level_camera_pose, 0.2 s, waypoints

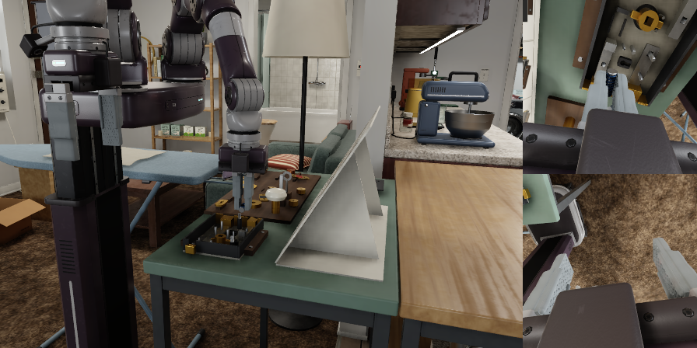R -233 104 564, 1 100 1, -20 1 -98, 94. L -35 276 827, -1 100 2, -99 -1 15, 11. Base. Camera 352, 0 25 97, 100 -1 0
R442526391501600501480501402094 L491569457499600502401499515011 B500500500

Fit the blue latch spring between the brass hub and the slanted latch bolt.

R442526391500600500480500402094 L490577445499600500404499527000 B501500499
